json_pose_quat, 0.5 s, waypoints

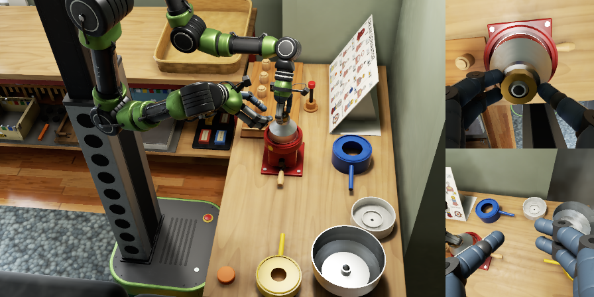R 472 -190 1212, 74 20 -64, 26 -96 0, 34, tips 0 -26 145, 12 25 147, -12 25 147. L 502 82 965, -1 3 -100, -18 -98 -3, 38, tips 0 29 145, 12 -27 147, -12 -26 147. Base. Camera 614 -1251 2190, -17 68 -72, 98 16 -9
{"right": {"position": [0.472, -0.190, 1.212], "rotation": [0.057, -0.898, -0.119, -0.419], "gripper": 0.034, "thumb": [0.000, -0.026, 0.145], "index": [0.012, 0.025, 0.147], "middle": [-0.012, 0.025, 0.147]}, "left": {"position": [0.502, 0.082, 0.965], "rotation": [0.013, -0.996, 0.088, 0.004], "gripper": 0.038, "thumb": [0.000, 0.029, 0.145], "index": [0.012, -0.027, 0.147], "middle": [-0.012, -0.026, 0.147]}, "base": [0.000, 0.000, 0.000]}

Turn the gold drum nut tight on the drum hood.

{"right": {"position": [0.472, -0.189, 1.212], "rotation": [0.057, -0.899, -0.120, -0.419]}, "left": {"position": [0.502, 0.081, 0.965], "rotation": [0.007, -0.998, -0.069, 0.000], "gripper": 0.031, "thumb": [0.000, 0.025, 0.146], "index": [0.012, -0.023, 0.147], "middle": [-0.012, -0.022, 0.147]}}
